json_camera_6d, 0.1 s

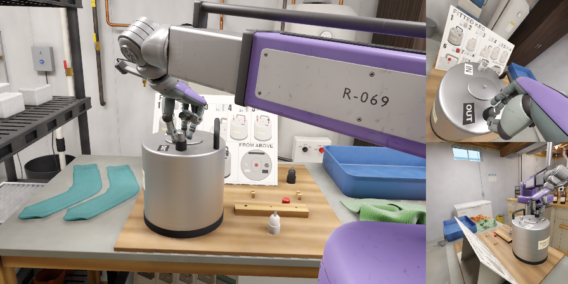R -72 -17 741, -3 95 32, 64 -23 74, 22, tips 14 29 122, 24 65 123, 5 66 123, -7 29 65, -17 31 57. Base. Camera 490, 3 -95 -32
{"arm": {"position": [-0.072, -0.017, 0.741], "rotation": [-0.772, -0.226, 0.594, 0.635, -0.227, 0.738], "gripper": 0.022, "thumb": [0.014, 0.029, 0.122], "index": [0.024, 0.065, 0.123], "middle": [0.005, 0.066, 0.123], "ring": [-0.007, 0.029, 0.065], "little": [-0.017, 0.031, 0.057]}, "base": [0.000, 0.000, 0.000]}

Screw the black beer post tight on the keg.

{"arm": {"position": [-0.059, -0.059, 0.733], "rotation": [-0.831, -0.201, 0.519, 0.555, -0.249, 0.794], "gripper": 0.036, "thumb": [0.015, 0.021, 0.122], "index": [0.024, 0.072, 0.123], "middle": [0.006, 0.073, 0.123], "ring": [-0.008, 0.029, 0.071], "little": [-0.018, 0.031, 0.062]}, "base": [0.000, 0.000, 0.000]}
